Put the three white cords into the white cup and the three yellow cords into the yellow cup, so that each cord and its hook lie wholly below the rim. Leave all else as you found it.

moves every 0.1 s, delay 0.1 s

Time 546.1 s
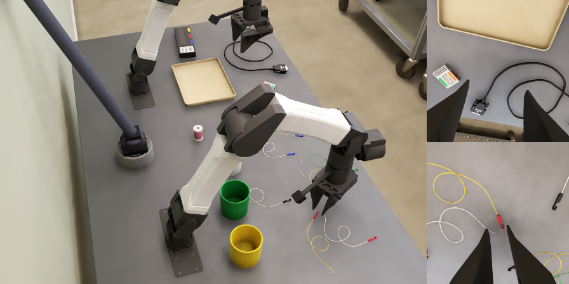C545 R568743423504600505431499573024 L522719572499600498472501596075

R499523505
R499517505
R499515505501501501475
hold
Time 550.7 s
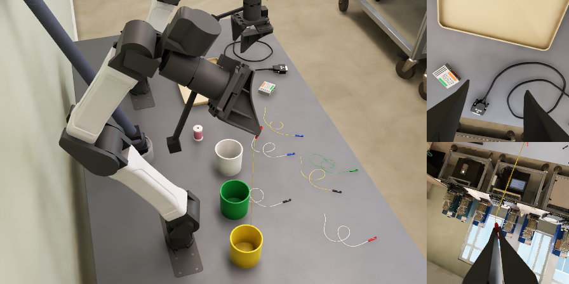C545 R524644398589545495481546587004 L522719572499600498472501596075

hold
hold
hold
hold
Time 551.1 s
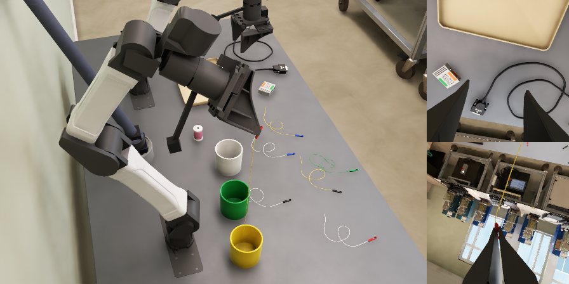C545 R524644398589545495481546587004 L522719572499600498472501596075

hold
hold
hold
hold
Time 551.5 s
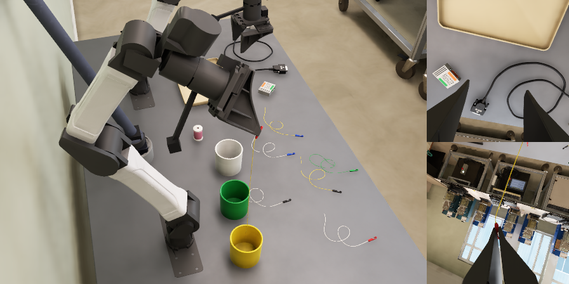C545 R524644398589545495482546587004 L522719572499600498472501596075

hold
hold
hold
hold
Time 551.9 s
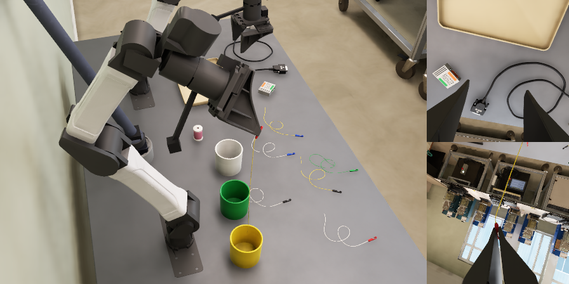C545 R524644398589545495482546587004 L522719572499600498472501596075

hold
hold
R499513499501501504500
R502527499502501507500
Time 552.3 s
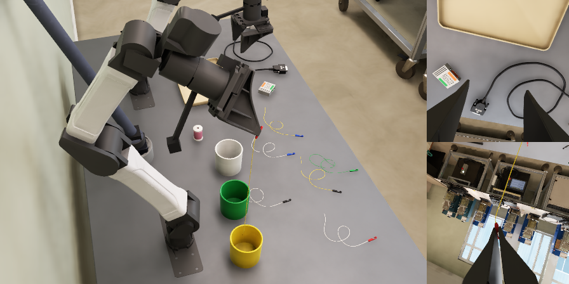C545 R523644398589546495482546587004 L522719572499600498472501596075

R505548499502500513500
R507564500502497518500
R508572501503496520500
R508576501504495521500
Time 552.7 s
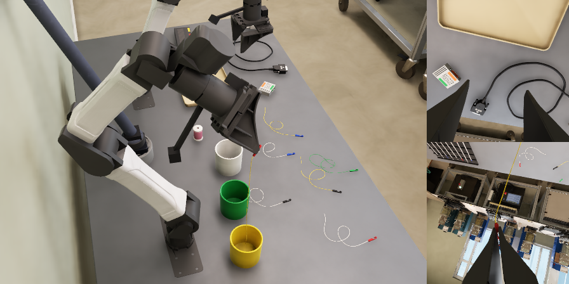C545 R524661397579561494475540588004 L522719572499600498472501596075

R508577500505496521500
R509578499506497521500
R510578498507498521500
R511579498508498521500
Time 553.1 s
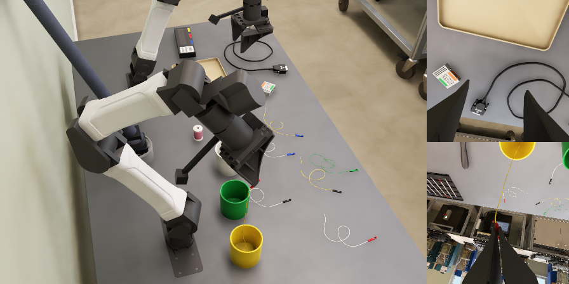C545 R524686396561579499465528590004 L522719572499600498472501596075

R513579497508498520500
R513579497509499519500
R513578496509499518500
R511579495509499517500
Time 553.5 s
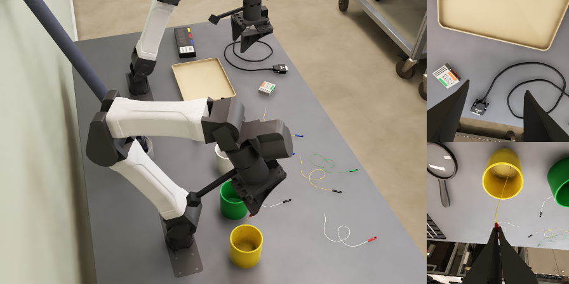C545 R525707395541591505461513591004 L522719572499600498472501596075

R506575494507500512500
R500570493505500507500
R494556496503500503500
R493540498501500500500
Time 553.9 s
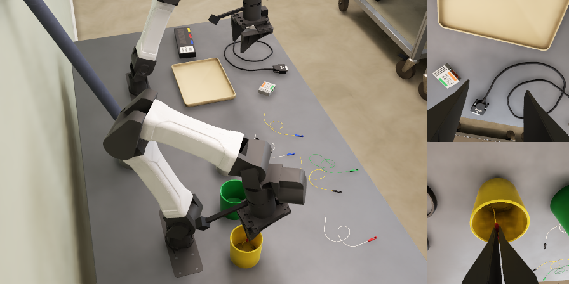C545 R523732394523597512462498593004 L522719572499600498472501596075

R497524499
R502512499500499497500
hold
hold
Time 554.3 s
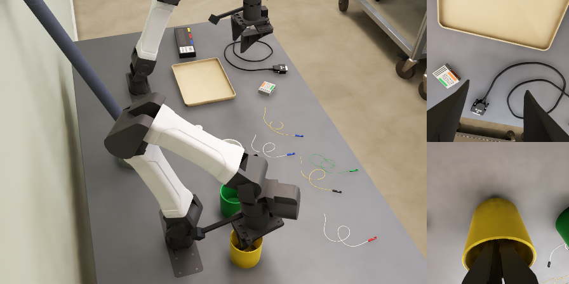C545 R521738394522597512462498592004 L522719572499600498472501596075

hold
hold
R501501500501499498510
R500501500501499498509
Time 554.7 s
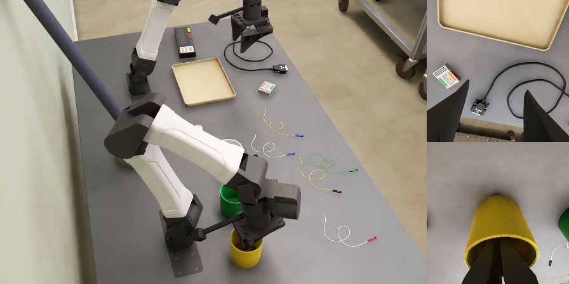C545 R522738394523597511462498592006 L522719572499600498472501596075

hold
hold
R498498502501500500500
R492488504502500503500
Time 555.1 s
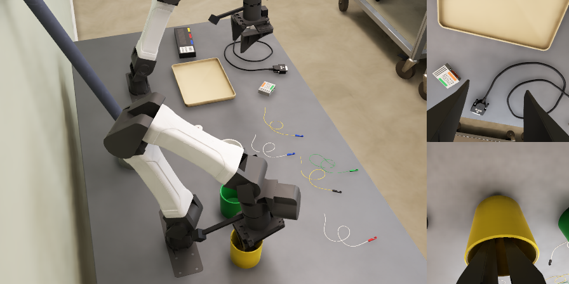C545 R522738393524596511461499592013 L522719572499600498472501596075

R488475505502500505500
R488458505502501505500
R498446503501502503500
R518446503500504502500
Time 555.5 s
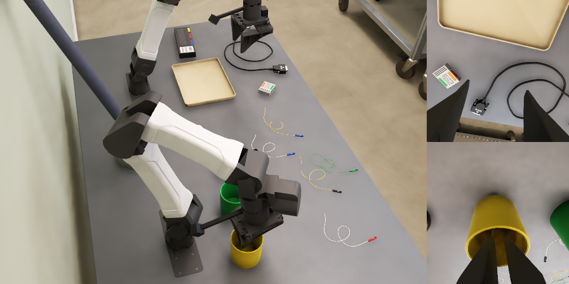C545 R521732394521597512462497592013 L522719572499600498472501596075

R537457505500505503503
R556478508500504504500
R568498509
R573511510499503503500
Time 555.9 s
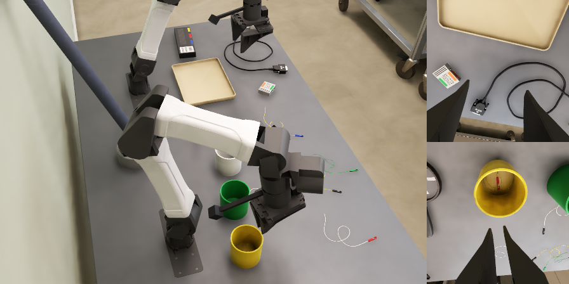C545 R535719396520597512462496592016 L522719572499600498472501596075

R578515510498503502500
R582515511498502501500
R583515512497502501504
R579516512497502503500
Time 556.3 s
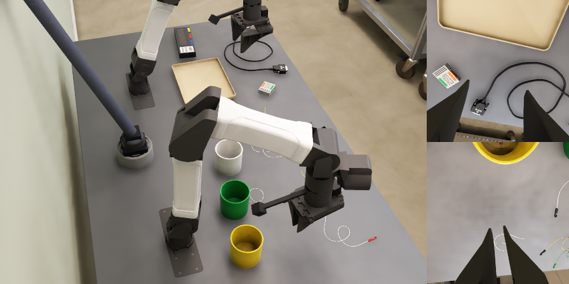C545 R557724400515598512462494592019 L522719572499600498472501596075

R573518512497502506500
R567518512497502508500
R563520511497501509500
R562522510497501507500
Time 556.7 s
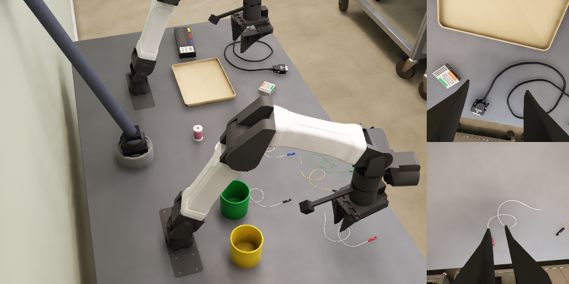C545 R581729403514598510463496593020 L522719572499600498472501596075

R557526509497500505503
R544531507497500504500
R527532505498500504500
R509526503
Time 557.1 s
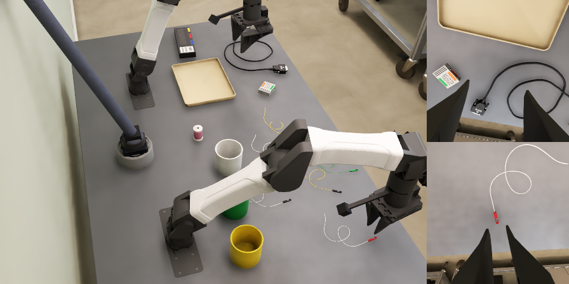C545 R600736406515598509462498592023 L522719572499600498472501596075

R501515502499501504500
hold
hold
hold
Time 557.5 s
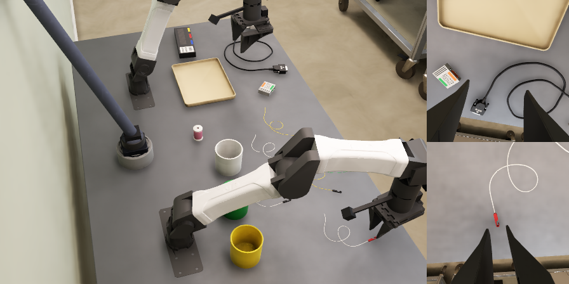C545 R600740406512599509462497592023 L522719572499600498472501596075

hold
R503507498499502499500
R505514496499504497500
R504522495
R502526496499504498500
R505520497
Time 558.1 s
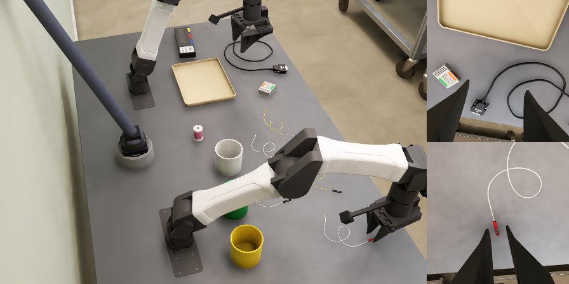C545 R599746405510599509464496593023 L522719572499600498472501596075

R508519498
R508521498
hold
R507520498499501498477
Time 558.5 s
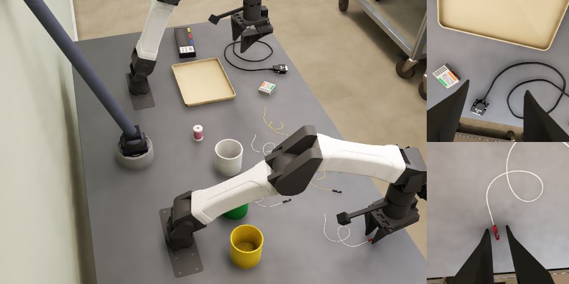C545 R599746405513599508465497594023 L522719572499600498472501596075

hold
R506520499500501499500
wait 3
R502497501500500500500
R499475502
R498456505500500497500
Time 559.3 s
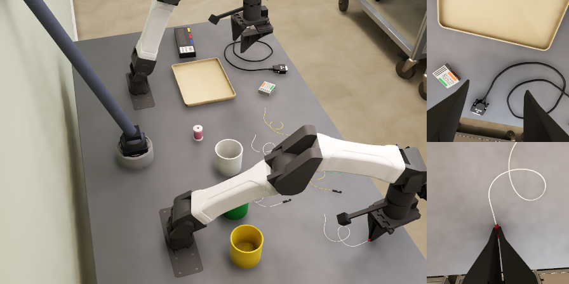C545 R600746405514599507465498594004 L522719572499600498472501596075

R495442508500500493500
R485435512500500490500
R475425517499500488500
R468419521500499486500
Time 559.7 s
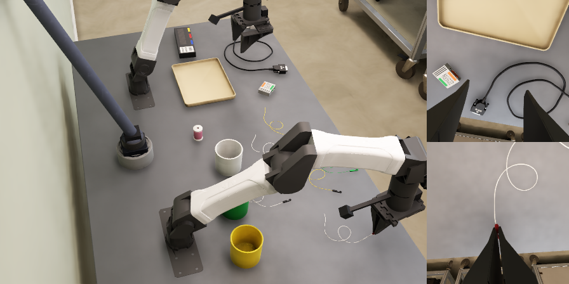C545 R598734406518598508465499594004 L522719572499600498472501596075

R467419522500499485500
R464425520500500487500
R461430518500501489500
R461433519501501489500
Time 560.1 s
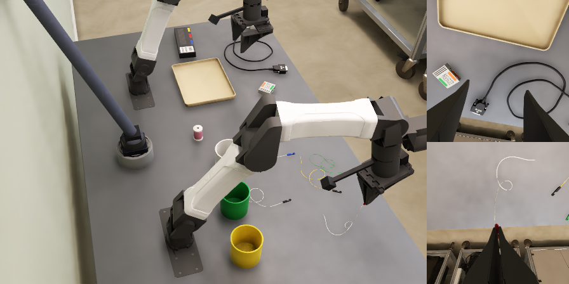C545 R590713412531595509463503593004 L522719572499600498472501596075

R459433521502501489500
R457433523503501488500
R455434526504501488500
R453438528505501488500
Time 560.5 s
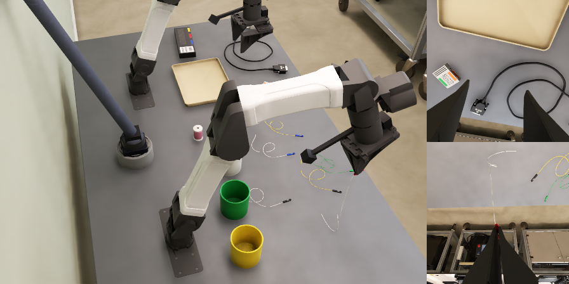C545 R579690419545589512462506592004 L522719572499600498472501596075

R451440531506501488500
R450442532508501488500
R448443533510501488500
R445447533513501489500
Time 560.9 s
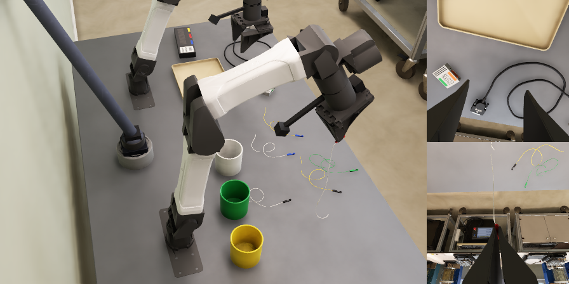C545 R568676428554583518461506592004 L522719572499600498472501596075

R442452533515501491500
R439457534517500493500
R438460535519499494500
R438462535521498497500
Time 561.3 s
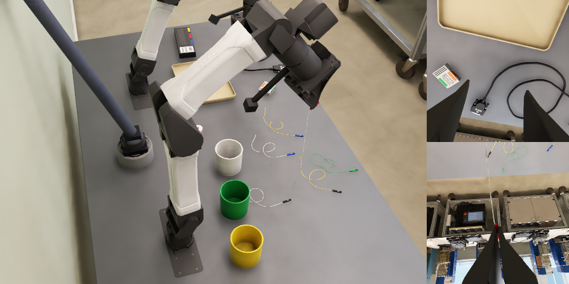C545 R551660440562572532457497590004 L522719572499600498472501596075

R438465535522497499500
R441468534522496502500
R445470534522496503500
R450475531520496505500
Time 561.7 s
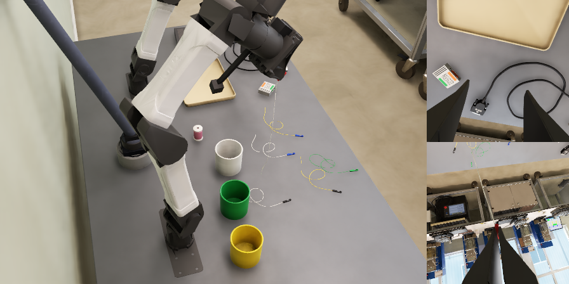C545 R533650452560562551449481584004 L522719572499600498472501596075

R456479528518496506500
R463482523515496506500
R470483519513497506500
R477485516510497504500
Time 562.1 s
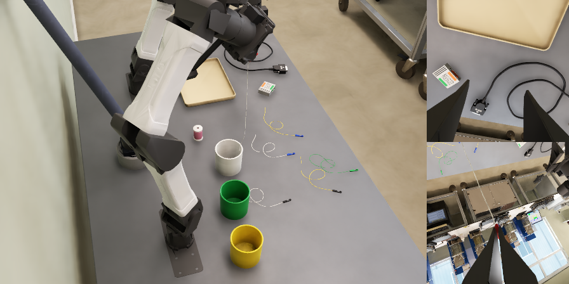C545 R519645461551557564444466576004 L522719572499600498472501596075

R483487513508498503500
R490490509506499501500
hold
hold
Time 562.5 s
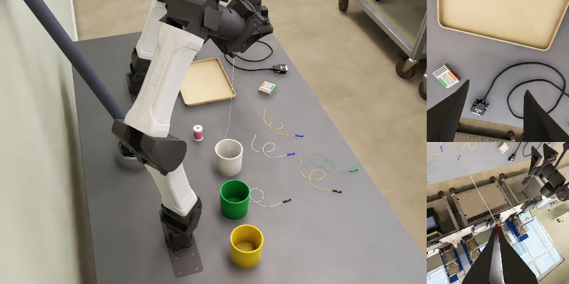C545 R514643464547555569443459571004 L522719572499600498472501596075

hold
hold
hold
hold
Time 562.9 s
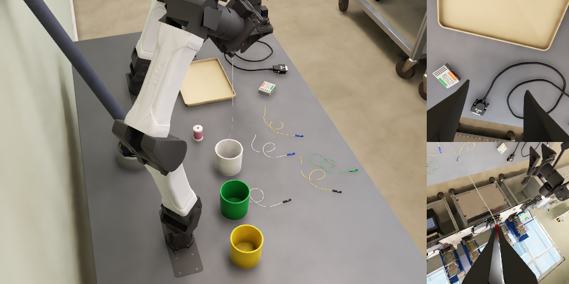C545 R514643464547555569443459571004 L522719572499600498472501596075

hold
hold
hold
hold
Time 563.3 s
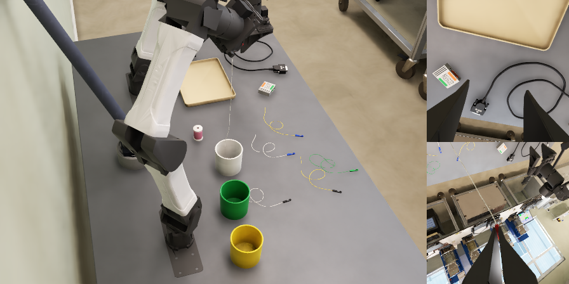C545 R514643464547555569443459571004 L522719572499600498472501596075

hold
hold
hold
hold
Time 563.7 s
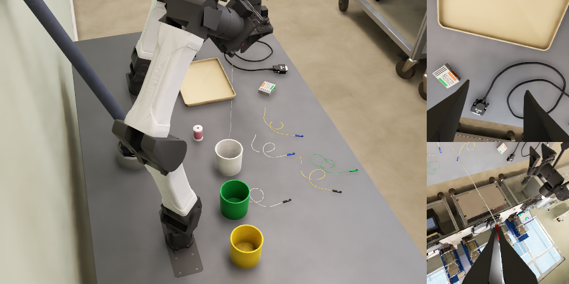C545 R514643464547555569443459571004 L522719572499600498472501596075

hold
hold
hold
hold
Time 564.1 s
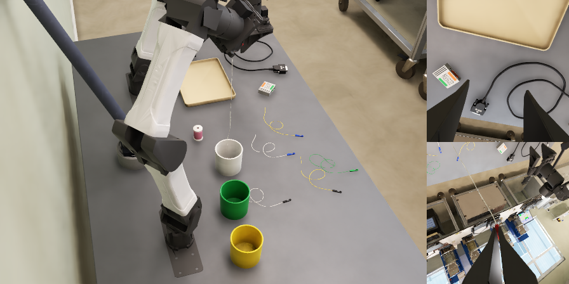C545 R514643464547555569443459571004 L522719572499600498472501596075

hold
hold
hold
hold
